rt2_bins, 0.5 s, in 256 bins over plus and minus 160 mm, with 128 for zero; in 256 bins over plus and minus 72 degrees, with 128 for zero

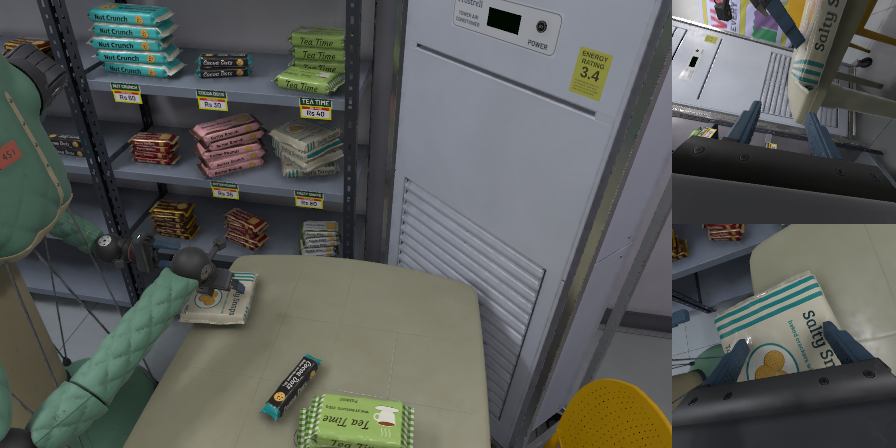R 541 31 53, 12 57 -82, 98 -20 0, 100. L 385 147 53, 99 -12 0, 0 0 -100, 59. Camera 896 -996 1010, -4 81 -58, 100 5 0

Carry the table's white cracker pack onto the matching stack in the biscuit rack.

0 119 129 128 128 128 128 21 128 128 128 128 128 128 118
